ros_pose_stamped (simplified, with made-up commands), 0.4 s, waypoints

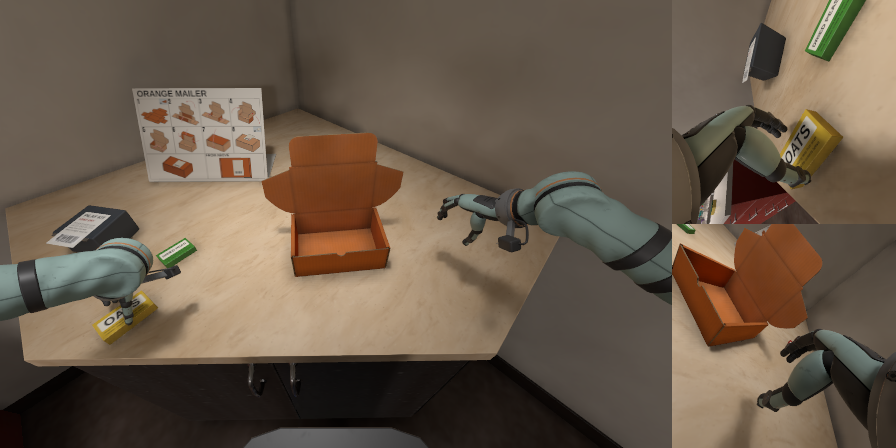R 493 -251 152, 18 9 -98, 85 49 20, 60, tips 13 3 105, 18 76 106, 3 76 105. L 367 447 40, -28 20 -94, -59 -81 0, 62, tips 13 -3 105, 17 -77 106, 4 -78 105. Base. Head 0 41. Camera 106 0 541, 72 0 -70, 0 -100 0
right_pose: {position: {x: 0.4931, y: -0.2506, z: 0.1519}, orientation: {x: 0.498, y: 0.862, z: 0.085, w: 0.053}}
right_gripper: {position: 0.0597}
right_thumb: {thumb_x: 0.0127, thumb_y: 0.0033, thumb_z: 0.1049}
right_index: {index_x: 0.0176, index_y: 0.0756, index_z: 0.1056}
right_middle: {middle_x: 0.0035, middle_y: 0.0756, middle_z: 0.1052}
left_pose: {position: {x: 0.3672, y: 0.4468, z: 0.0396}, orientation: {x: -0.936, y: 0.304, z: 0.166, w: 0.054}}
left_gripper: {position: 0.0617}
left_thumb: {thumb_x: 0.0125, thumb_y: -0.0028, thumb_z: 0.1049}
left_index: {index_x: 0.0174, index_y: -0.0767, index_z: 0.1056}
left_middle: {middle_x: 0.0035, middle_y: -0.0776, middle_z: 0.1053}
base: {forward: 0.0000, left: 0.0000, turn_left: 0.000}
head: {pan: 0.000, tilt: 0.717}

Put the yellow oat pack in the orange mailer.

right_pose: {position: {x: 0.4929, y: -0.2506, z: 0.1520}, orientation: {x: 0.498, y: 0.862, z: 0.086, w: 0.053}}
right_gripper: {position: 0.0594}
right_thumb: {thumb_x: 0.0127, thumb_y: 0.0036, thumb_z: 0.1045}
right_index: {index_x: 0.0175, index_y: 0.0755, index_z: 0.1057}
right_middle: {middle_x: 0.0035, middle_y: 0.0753, middle_z: 0.1053}
left_pose: {position: {x: 0.3673, y: 0.4466, z: 0.0174}, orientation: {x: -0.936, y: 0.305, z: 0.165, w: 0.055}}
left_gripper: {position: 0.0374}
left_thumb: {thumb_x: 0.0129, thumb_y: -0.0136, thumb_z: 0.1046}
left_index: {index_x: 0.0174, index_y: -0.0680, index_z: 0.1051}
left_middle: {middle_x: 0.0035, middle_y: -0.0702, middle_z: 0.1053}
